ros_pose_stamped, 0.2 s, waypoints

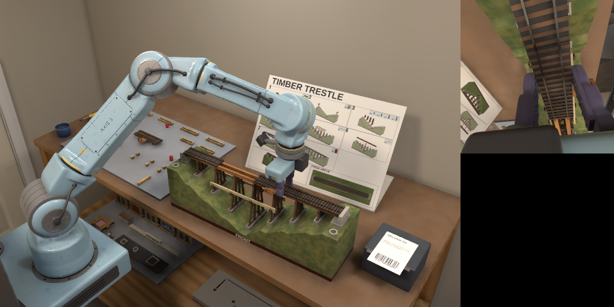R 458 -419 169, 0 1 -100, -100 -5 -1, 33. Base. Camera -320 -878 851, 64 53 -55, 63 -78 -2
pose: {position: {x: 0.4577, y: -0.4188, z: 0.1690}, orientation: {x: -0.724, y: 0.690, z: 0.000, w: 0.004}}
gripper: {position: 0.0326}
base: {forward: 0.0000, left: 0.0000, turn_left: 0.000}

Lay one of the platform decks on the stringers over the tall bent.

pose: {position: {x: 0.4591, y: -0.4188, z: 0.1690}, orientation: {x: -0.724, y: 0.690, z: 0.000, w: 0.004}}
gripper: {position: 0.0450}
base: {forward: 0.0000, left: 0.0001, turn_left: 0.000}
